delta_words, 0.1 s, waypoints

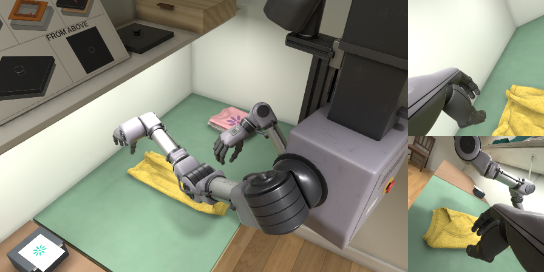R 94 831 926, -21 97 -12, -85 -24 -46, 29, tips 15 25 124, 22 68 125, 5 69 125, -13 68 122, -33 69 109. L -287 828 998, -11 98 14, 41 17 -90, 34, tips 15 -22 124, 23 -71 125, 5 -71 125, -13 -72 121, -33 -72 109. Base. Camera 938, 0 61 79, 100 -1 0

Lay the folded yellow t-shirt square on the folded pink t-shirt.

R left 1 tipaway 0t500500500i500500500m500500500r500501500l500500500 L near 1 tipaway 0t500499500i500501500m500500500r500500500l500500500 B489597374
